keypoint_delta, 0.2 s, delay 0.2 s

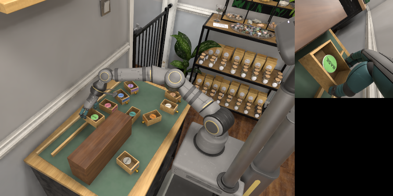R -233 791 730, -17 98 13, -58 0 -81, 52, tips 13 6 104, 17 71 105, 3 71 105. Base. Camera 939, 5 68 74, 100 -7 0

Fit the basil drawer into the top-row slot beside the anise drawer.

R501516497490500488508499511t501524497i500484498m500491498 B500500500
